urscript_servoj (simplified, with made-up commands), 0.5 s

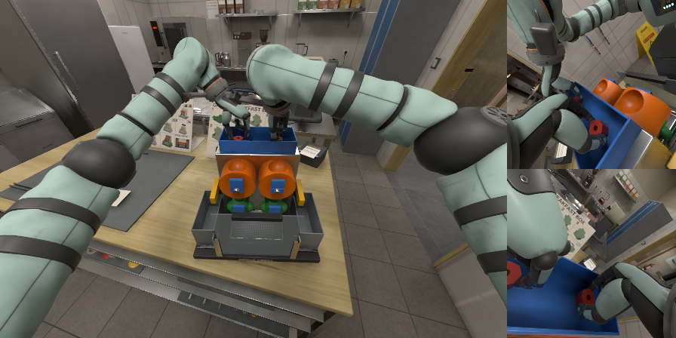R joints 109 36 -67 81 114 -132 138, 575 -49 324, 0 0 -100, 88 -47 0, 12, tips 13 23 103, 13 56 105, 5 38 53. L joints 96 31 -37 49 146 -126 -12, 576 60 324, -1 0 -100, 20 98 0, 12, tips 14 -22 104, 12 -56 105, 6 -37 53. Torso joints 236. Base. Camera 157 2 552, 78 3 -63, 3 -100 -1
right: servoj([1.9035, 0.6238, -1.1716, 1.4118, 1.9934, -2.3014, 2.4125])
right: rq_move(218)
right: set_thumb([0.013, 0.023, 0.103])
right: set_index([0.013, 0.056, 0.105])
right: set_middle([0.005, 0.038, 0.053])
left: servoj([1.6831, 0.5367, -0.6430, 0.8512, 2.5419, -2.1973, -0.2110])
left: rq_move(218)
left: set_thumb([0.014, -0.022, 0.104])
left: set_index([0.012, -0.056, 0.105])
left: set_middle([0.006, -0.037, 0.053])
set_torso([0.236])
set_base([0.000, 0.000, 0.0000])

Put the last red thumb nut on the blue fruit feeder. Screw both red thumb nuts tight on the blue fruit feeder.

right: servoj([1.9376, 0.6039, -1.2114, 1.3759, 2.0617, -2.3592, 2.5272])
right: rq_move(255)
right: set_thumb([0.015, 0.029, 0.102])
right: set_index([0.015, 0.045, 0.103])
left: servoj([1.7132, 0.5080, -0.6460, 0.7708, 2.6076, -2.2812, -0.2672])
left: rq_move(255)
left: set_thumb([0.014, -0.032, 0.102])
left: set_index([0.015, -0.045, 0.102])
set_base([0.000, 0.000, -0.0002])
